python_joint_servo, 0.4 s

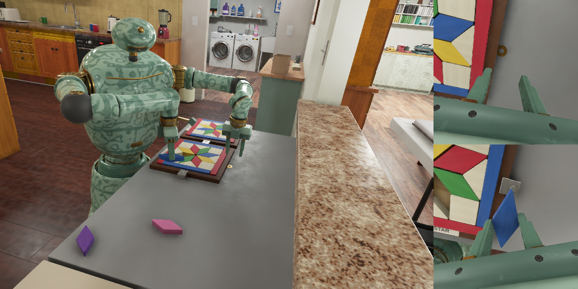R joints 114 20 -93 110 -122 103 -2, 482 -25 94, 6 4 -100, 87 -50 3, 40. L joints 108 40 -88 93 125 -110 31, 596 204 84, 0 -1 -100, 85 53 -1, 46. Torso joints 137. Base. Camera 1255 -566 592, -64 64 -43, 68 73 8
right.servo_j([1.989, 0.349, -1.622, 1.928, -2.129, 1.793, -0.032])
right.gripper.move(0.040)
left.servo_j([1.886, 0.695, -1.531, 1.618, 2.185, -1.928, 0.539])
left.gripper.move(0.046)
torso.move(0.137)
base.move(0.000, 0.000, 0.000)

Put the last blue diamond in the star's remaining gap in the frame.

right.servo_j([1.961, 0.061, -1.625, 1.888, -2.148, 1.751, -0.023])
right.gripper.move(0.000)
